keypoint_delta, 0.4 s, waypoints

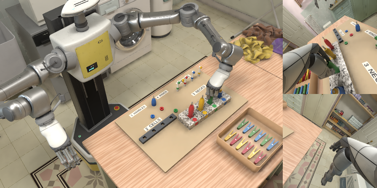R -321 827 491, 0 100 0, 57 0 -82, 104, tips 9 -10 133, 25 112 135, 7 113 135, -11 113 131. L 297 968 876, 0 100 0, 65 0 76, 10, tips 16 -33 134, 16 -70 135, 7 -49 68, -11 -47 60. Base. Camera 1076, -4 73 68, 100 6 0

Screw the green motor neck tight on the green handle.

R499500500500500499501500500 L500500499499501482499501522t501486496i503517495m500500500r500500500 B500500500
